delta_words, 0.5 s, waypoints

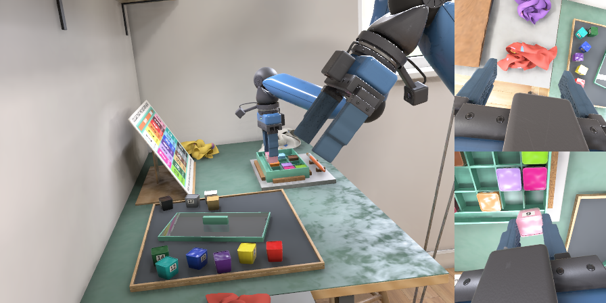R 104 351 1297, 0 100 0, 22 0 -98, 35. L 106 144 568, -64 77 -5, -7 0 100, 94. Camera 457, -2 25 97, 100 10 0

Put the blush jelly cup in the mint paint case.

R right 3 down 1 away 153 cw 8 close 10 L right 0
